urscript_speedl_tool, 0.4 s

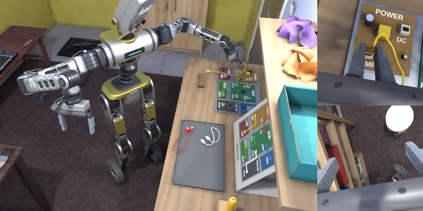R -319 826 703, 2 95 -31, -97 9 22, 110. L 542 1097 1491, 63 77 -12, -20 0 -98, 16. Base. Camera 1167, 0 70 71, 100 0 0

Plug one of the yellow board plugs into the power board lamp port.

speedl(in_tool([0.000, 0.000, 0.000, 0.00, 0.00, 0.00]), a=5) # right
rq_move(0) # right
speedl(in_tool([-0.018, 0.002, 0.023, 0.00, 0.02, 0.00]), a=5) # left
rq_move(255) # left
set_base([0.000, 0.000, 0.000])
